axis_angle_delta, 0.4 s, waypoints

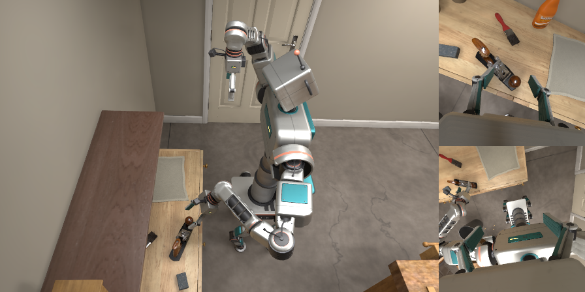R 341 35 650, 0 0 -100, 0 -100 0, 144. L 510 400 142, 57 9 -81, 19 -98 3, 90. Camera 464 1065 1474, -6 -64 -76, -100 3 6

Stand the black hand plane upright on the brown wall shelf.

right position: 0.0 0.0 0.0; rotation: 0.64 0.75 -0.15 0.1; gripper: 14.4
left position: 1.1 1.9 1.1; rotation: -0.01 0.06 1.00 37.3; gripper: 10.1
